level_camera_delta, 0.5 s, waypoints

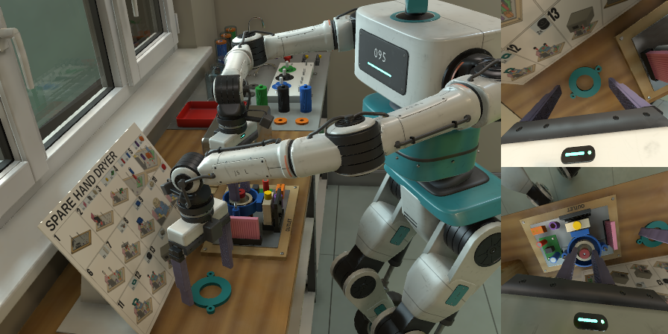R -76 658 1038, 0 100 0, -53 0 -85, 35. L -143 725 809, 1 100 0, 59 0 81, 118. Base. Camera 764, -4 50 87, 100 8 0

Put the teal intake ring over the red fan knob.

R501469506500491500500 L500519500 B500500500
